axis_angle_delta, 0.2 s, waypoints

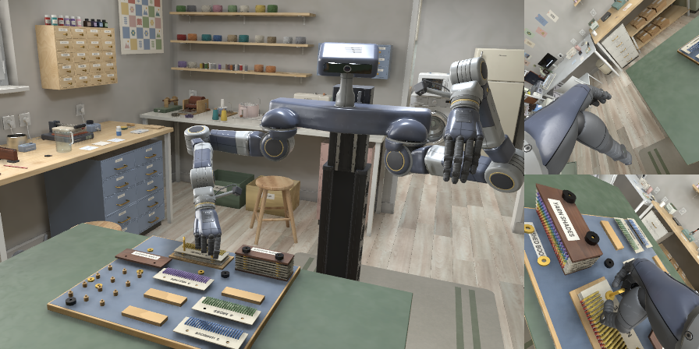R 433 -276 866, 0 3 -100, 83 56 2, 14, tips 18 27 107, 17 67 108, 6 43 74, -10 41 65, -22 40 59. L 443 322 1212, 0 0 -100, -100 0 0, 96, tips 15 12 123, 21 -106 124, 4 -106 125, -13 -107 122, -28 -104 102. Base. Camera 1509 271 1482, -90 -34 -29, -36 93 3

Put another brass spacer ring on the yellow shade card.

right position: 0.0 -0.2 2.2; thumb: 0.0 0.0 0.0; index: 0.0 0.0 0.0; middle: 0.0 0.0 -0.1; ring: 0.0 -0.1 0.0; little: 0.0 0.0 0.0
left position: 0.0 0.0 0.0
